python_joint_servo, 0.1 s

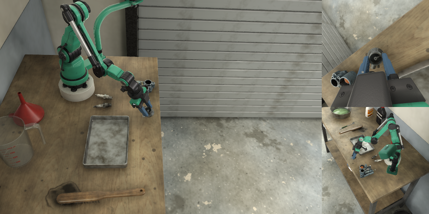R joints -9 23 150 16 72 -12, 323 100 51, 27 31 -91, 35 -91 -21, 30. Camera 821 -432 852, -43 53 -73, 73 68 6
arm.servo_j([-0.161, 0.404, 2.618, 0.280, 1.251, -0.214])
arm.gripper.move(0.030)

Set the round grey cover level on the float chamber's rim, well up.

arm.servo_j([-0.160, 0.346, 2.556, 0.282, 1.249, -0.215])
arm.gripper.move(0.024)
